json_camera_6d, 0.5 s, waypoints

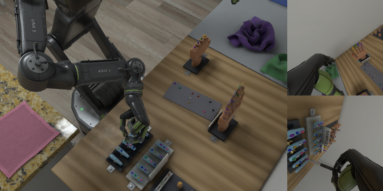R -57 137 907, -56 83 -2, 80 54 -26, 1, tips 17 39 107, 18 56 110, 4 55 115, -10 43 56, -22 42 51. L 220 -308 853, 4 54 84, -77 -52 37, 96, tips 15 12 123, 21 -106 124, 4 -106 125, -13 -107 122, -28 -104 102. Base. Camera 1757, -4 -54 -84
{"right": {"position": [-0.057, 0.137, 0.907], "rotation": [0.205, 0.162, 0.965, 0.802, 0.537, -0.261], "gripper": 0.001, "thumb": [0.017, 0.039, 0.107], "index": [0.018, 0.056, 0.110], "middle": [0.004, 0.055, 0.115], "ring": [-0.010, 0.043, 0.056], "little": [-0.022, 0.042, 0.051]}, "left": {"position": [0.220, -0.308, 0.853], "rotation": [-0.638, 0.661, -0.395, -0.769, -0.519, 0.373], "gripper": 0.096, "thumb": [0.015, 0.012, 0.123], "index": [0.021, -0.106, 0.124], "middle": [0.004, -0.106, 0.125], "ring": [-0.013, -0.107, 0.122], "little": [-0.028, -0.104, 0.102]}, "base": [0.000, 0.000, 0.000]}

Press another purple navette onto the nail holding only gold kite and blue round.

{"right": {"position": [-0.073, 0.163, 0.910], "rotation": [0.270, 0.196, 0.943, 0.683, 0.651, -0.331], "gripper": 0.000, "thumb": [0.020, 0.056, 0.094], "index": [0.024, 0.034, 0.093], "middle": [0.005, 0.050, 0.112], "ring": [-0.010, 0.043, 0.056], "little": [-0.021, 0.042, 0.051]}, "left": {"position": [0.219, -0.308, 0.853], "rotation": [-0.638, 0.661, -0.396, -0.769, -0.518, 0.374], "gripper": 0.096, "thumb": [0.015, 0.012, 0.123], "index": [0.021, -0.106, 0.124], "middle": [0.004, -0.106, 0.125], "ring": [-0.013, -0.107, 0.122], "little": [-0.028, -0.104, 0.102]}, "base": [-0.001, 0.000, 0.000]}
